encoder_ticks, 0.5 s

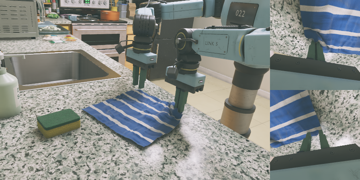R joints 80 18 -90 91 -100 87 -131, 447 -36 956, 1 0 -100, 40 -91 0, 24. L joints 82 39 -98 119 78 -81 105, 362 136 941, 0 0 -100, 41 -91 0, 3. Torso joints 343. Camera 684 697 1255, -27 -88 -39, -96 26 8
2958,2254,1022,3079,912,3035,557,24,2984,2493,928,3397,2935,1122,3241,3,343

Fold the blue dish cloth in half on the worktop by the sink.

2925,2245,1000,3056,882,3002,550,24,2984,2493,928,3396,2935,1122,3239,6,343
